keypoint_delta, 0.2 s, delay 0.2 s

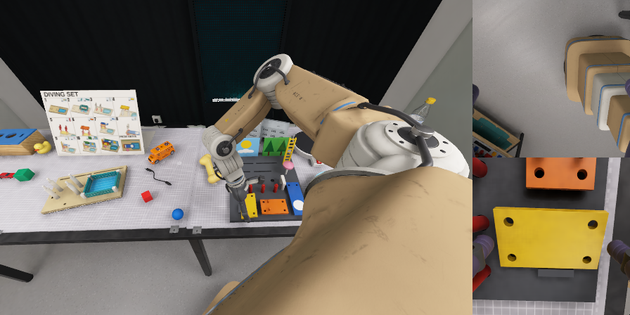R 41 591 348, 27 96 1, 3 0 -100, 102, tips 0 -60 146, 0 59 147. L -522 247 -107, 0 100 0, 64 0 77, 126, tips 0 75 146, 0 -74 147. Base. Head -50 45. Camera 1383, 0 71 71, 100 0 0

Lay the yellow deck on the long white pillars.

R501506501499500495498501504t500504500i500498500 L500500500500500500500500500 B500500500 E501500
